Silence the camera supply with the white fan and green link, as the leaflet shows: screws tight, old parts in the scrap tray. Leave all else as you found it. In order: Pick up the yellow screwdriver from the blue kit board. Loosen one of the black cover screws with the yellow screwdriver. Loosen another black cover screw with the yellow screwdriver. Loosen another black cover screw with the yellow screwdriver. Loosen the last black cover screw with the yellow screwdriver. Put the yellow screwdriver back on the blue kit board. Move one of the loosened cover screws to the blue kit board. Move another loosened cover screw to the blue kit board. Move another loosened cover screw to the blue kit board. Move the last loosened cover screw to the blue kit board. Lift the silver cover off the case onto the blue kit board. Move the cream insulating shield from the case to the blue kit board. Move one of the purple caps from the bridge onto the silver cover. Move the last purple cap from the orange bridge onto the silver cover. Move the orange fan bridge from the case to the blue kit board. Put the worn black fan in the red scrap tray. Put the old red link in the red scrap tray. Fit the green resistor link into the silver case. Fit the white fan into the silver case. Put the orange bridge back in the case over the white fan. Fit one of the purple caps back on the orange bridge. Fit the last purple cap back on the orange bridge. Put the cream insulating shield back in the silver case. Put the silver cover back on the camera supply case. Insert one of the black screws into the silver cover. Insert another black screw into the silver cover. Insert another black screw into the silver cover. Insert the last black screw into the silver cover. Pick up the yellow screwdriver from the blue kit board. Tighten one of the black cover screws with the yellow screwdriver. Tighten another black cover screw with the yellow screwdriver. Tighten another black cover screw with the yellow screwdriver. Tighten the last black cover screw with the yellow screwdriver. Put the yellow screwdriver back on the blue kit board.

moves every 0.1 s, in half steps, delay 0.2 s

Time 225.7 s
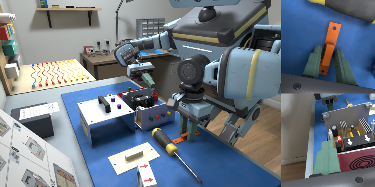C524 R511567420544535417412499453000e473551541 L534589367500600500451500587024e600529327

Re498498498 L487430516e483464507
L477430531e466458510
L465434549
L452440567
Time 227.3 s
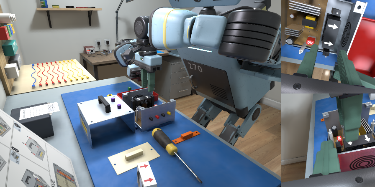C524 R511567420544535417412499453000e473551541 L505567410500600500451500587036e556513351

L493506495
L485512491
L479524490
L477534490
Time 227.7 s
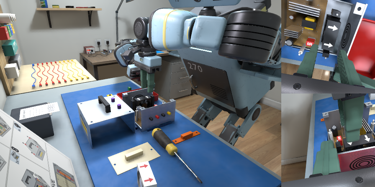C524 R511567420544535417412499453000e473551541 L504567409500600500451500587036e556514351

L485542491
L492544497
L498534498e498510500
L498524500
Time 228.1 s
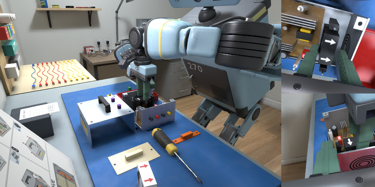C524 R511567420544535417412499453000e473551541 L501575408500600500451500587036e554518351

hold
L500504500
L500500500500500500464
hold
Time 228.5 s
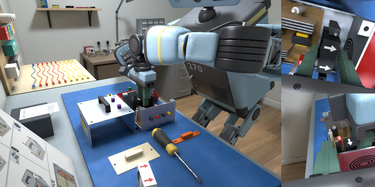C524 R511567420544535417412499453000e473551541 L501579408500600500451500587036e554520351

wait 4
L498496500
L498492500
L498486500
L498480500
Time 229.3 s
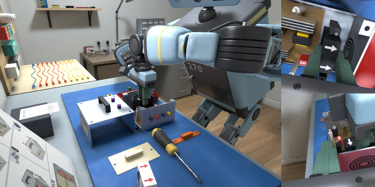C524 R511567420544535417412499453000e473551541 L501579407500600500451500587024e554520351

L498484500
L500492500
hold
hold
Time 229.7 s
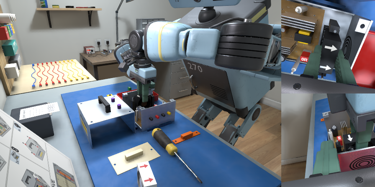C524 R511567420544535417412499453000e473551541 L501576408500600500451500587024e554519351

hold
R496508510 L498488498
R491500519 L498472498
R485484530 L500450500
R477466539 L500434500
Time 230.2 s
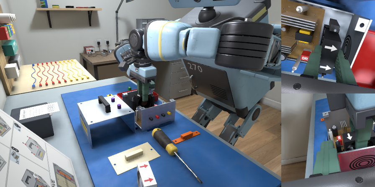C524 R511567421544536418412499453000e473551542 L501575407500600500451500587024e554518351

R476456545 L500426500
R476456547 L499428506
R478452549 L488446533e487462530
R479448555 L479470563e465474551
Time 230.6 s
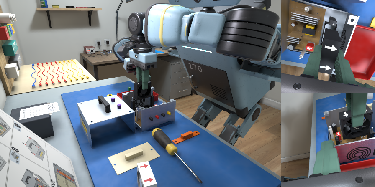C524 R507561429544537418412500452000e475548550 L501561407500600500451499587024e555512352

R479442561 L472506584e451498561
R481438564 L468540592e446512568
R484440558 L470558580
R485448550 L478562561
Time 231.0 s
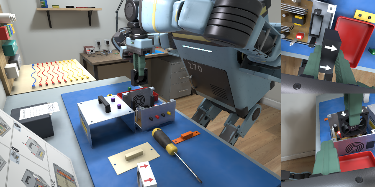C524 R502549441544537418412500453000e480543562 L497555420500600500451500587024e549507362

R490464537 L488550536
R494478521 L495534515
R499490508 L499516504
hold
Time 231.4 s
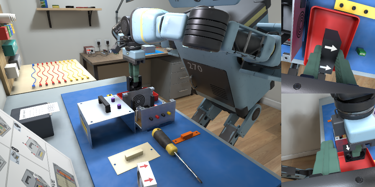C524 R499538452544537418412500452000e486538571 L492567433500600500451500587024e540512373

R500500500 L500500498
hold
hold
hold
hold
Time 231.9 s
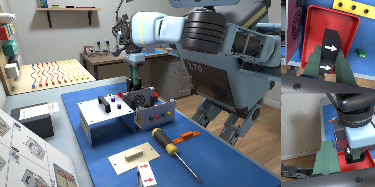C524 R499536454544537418412500452000e487538571 L492569434500600500451500587024e540514373

L500498500
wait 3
L504510503
L507524505
L506536503
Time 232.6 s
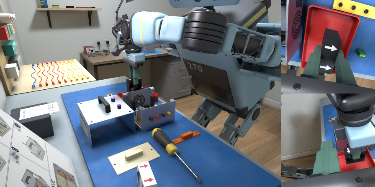C524 R499536454544537418412500452000e487538571 L492569434500600500451500587024e540513373

L502544502
L500538500
L500524500
R500500500 L500512500
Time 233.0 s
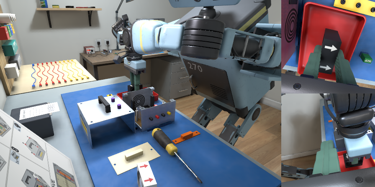C524 R499537454544537418412500452000e487538571 L493577435500600500451500587024e539517373

hold
hold
L500502500500502500512
hold
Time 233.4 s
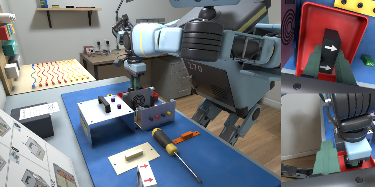C524 R499536454544537418412500452000e487538571 L493579435499600500451500587024e539519373

L500502500
hold
L500498500
L500488500
L500472498500500500491
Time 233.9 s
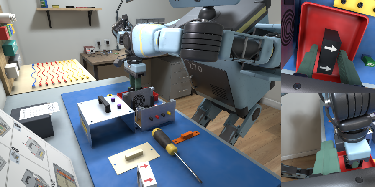C524 R499537454544537418412500452000e487538571 L493580435499600500451500587036e539519373

L503452494
L509438485
L527446460e531468461
L546464433e547474435
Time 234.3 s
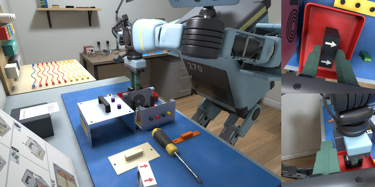C524 R499537454544537418412500452000e487538571 L493574434499600500451500587027e540516372

L557482412e563486417
L562494407
L559504415
L549508427
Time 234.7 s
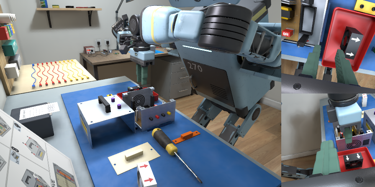C524 R499537454544537418412500452000e487538571 L502565421499600500451499587027e550511359

L535508449
L521506471
L508504487
hold
